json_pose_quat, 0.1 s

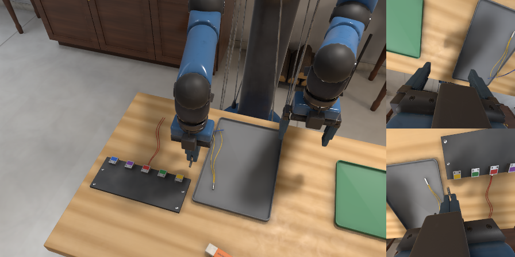R 580 -166 74, 0 0 -100, -3 -100 0, 5. L 510 97 136, 0 0 -100, 0 -100 0, 94. Camera 1044 -62 743, -63 -14 -76, -21 98 0
{"right": {"position": [0.580, -0.166, 0.074], "rotation": [0.001, -1.000, 0.016, -0.002], "gripper": 0.005}, "left": {"position": [0.510, 0.097, 0.136], "rotation": [0.000, 1.000, 0.000, 0.000], "gripper": 0.094}}

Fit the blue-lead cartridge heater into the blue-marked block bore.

{"right": {"position": [0.573, -0.218, 0.073], "rotation": [0.000, -1.000, 0.021, -0.003], "gripper": 0.000}}
